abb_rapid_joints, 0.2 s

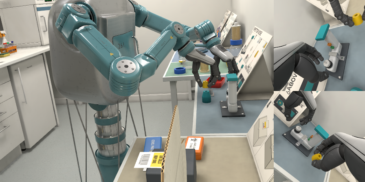R joints 57 26 -62 117 27 -92 57, 473 -59 135, 0 0 -100, 98 21 0, 15, tips 14 31 124, 24 61 126, 6 61 125. L joints 60 33 -63 105 41 -70 35, 524 92 114, 1 0 -100, -88 47 -1, 34, tips 15 -22 124, 24 -71 125, 6 -71 125. Torso joints 316. Base. Camera 670 -1121 450, -39 87 -29, 92 38 -11
T_ROB_R: MoveAbsJ [56.6,25.6,-62.1,116.8,27.0,-92.5,57.2], vmax, fine, tool0;
T_ROB_R: g_MoveTo 14.9;
T_ROB_R: Set_thumb [14.5,30.7,124.2];
T_ROB_R: Set_index [23.8,60.5,125.6];
T_ROB_R: Set_middle [6.0,60.7,125.2];
T_ROB_L: MoveAbsJ [59.9,33.4,-62.7,105.0,40.8,-70.2,34.6], vmax, fine, tool0;
T_ROB_L: g_MoveTo 34.0;
T_ROB_L: Set_thumb [15.5,-22.2,124.0];
T_ROB_L: Set_index [24.3,-71.3,125.4];
T_ROB_L: Set_middle [5.9,-71.2,124.8];
Set_torso [316.2];
Set_base [0.0,0.0,0.0];

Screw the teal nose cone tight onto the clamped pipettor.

T_ROB_R: MoveAbsJ [57.6,16.7,-65.0,112.3,23.2,-95.5,59.7], vmax, fine, tool0;
T_ROB_R: g_MoveTo 0.1;
T_ROB_R: Set_thumb [13.9,39.1,122.1];
T_ROB_R: Set_index [22.9,55.5,124.4];
T_ROB_R: Set_middle [6.0,56.2,123.3];
T_ROB_L: MoveAbsJ [56.0,42.2,-61.1,116.2,41.4,-71.0,36.9], vmax, fine, tool0;
T_ROB_L: g_MoveTo 43.0;
T_ROB_L: Set_thumb [15.4,-16.2,124.0];
T_ROB_L: Set_index [24.3,-77.3,125.4];
T_ROB_L: Set_middle [5.9,-77.2,124.8];
Set_base [-0.1,0.1,0.0];
